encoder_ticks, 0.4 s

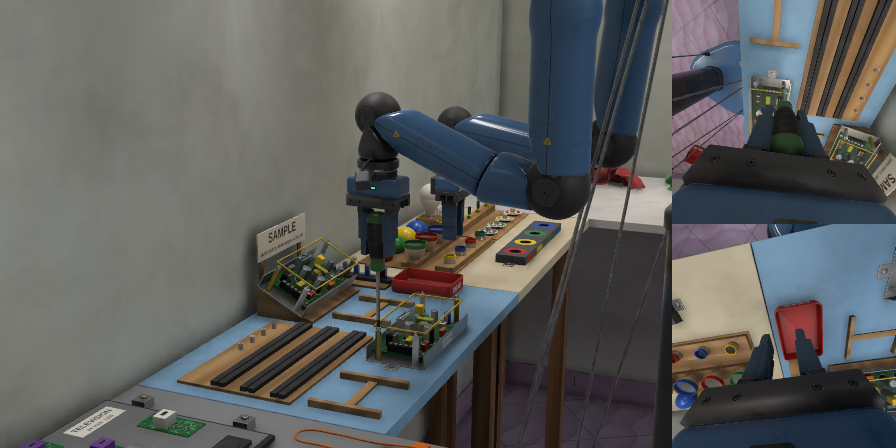R joints 3 -2 100 0 -98 -8, 423 -230 125, 0 0 -100, -10 100 0, 32. L joints -3 -9 121 0 -112 -86, 369 203 201, -1 0 -100, 100 3 -1, 31. Torso joints 840. Base. Camera -392 1637 650, 49 -84 -24, -86 -50 -1
2077,2024,3187,2051,931,1955,32,2017,1950,3421,2045,770,1072,31,840,0,0,2048

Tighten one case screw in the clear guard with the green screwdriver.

2077,2025,3187,2051,931,1955,32,2019,1944,3422,2049,778,488,0,840,0,0,2048
